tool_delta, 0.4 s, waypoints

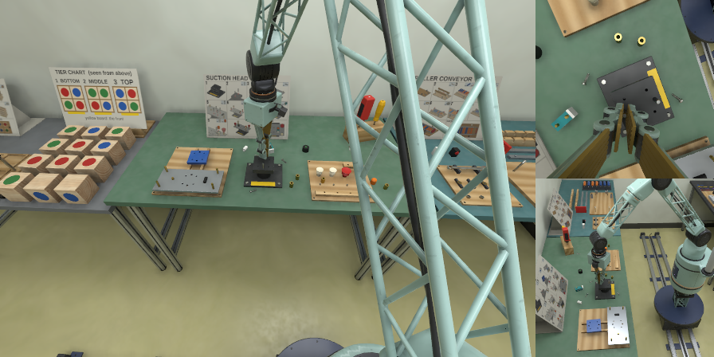R -15 578 703, 0 100 0, -54 0 -84, 6. Camera 673, 0 72 69, 100 0 0

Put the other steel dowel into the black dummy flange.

R500500500500500500510
